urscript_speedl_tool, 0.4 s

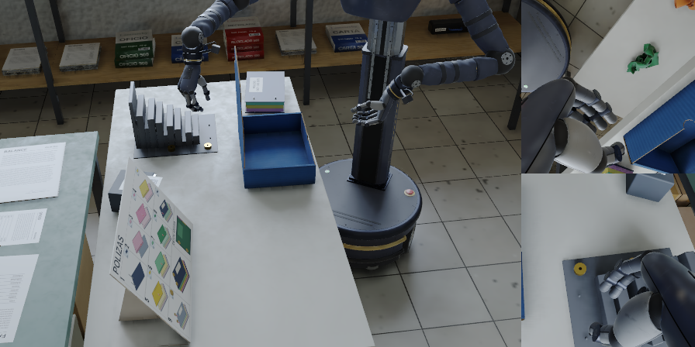R -215 1110 1796, 33 94 12, -49 28 -83, 38, tips 15 20 125, 24 73 126, 6 73 125, -10 40 66, -21 39 60. L 301 1130 1736, -97 21 9, -21 -98 2, 24, tips 15 -28 124, 21 -66 125, 4 -66 125, -12 -67 122, -28 -69 109. Base. Camera 2046, -1 62 78, 100 2 0

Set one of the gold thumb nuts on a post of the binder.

speedl(in_tool([0.038, 0.121, 0.041, -0.19, -0.10, -0.64]), a=5) # right
rq_move(154) # right
set_thumb([0.000, 0.000, 0.000]) # right
set_index([0.000, 0.000, 0.000]) # right
set_middle([0.000, 0.000, 0.000]) # right
set_ring([0.000, 0.000, 0.000]) # right
set_little([0.000, 0.000, 0.000]) # right
speedl(in_tool([0.000, 0.000, 0.000, 0.00, 0.00, 0.00]), a=5) # left
rq_move(191) # left
set_thumb([0.000, 0.000, 0.000]) # left
set_index([0.000, 0.000, 0.000]) # left
set_middle([0.000, 0.000, 0.000]) # left
set_ring([0.000, 0.000, 0.000]) # left
set_little([0.000, 0.000, 0.000]) # left
set_base([0.000, 0.000, 0.000])
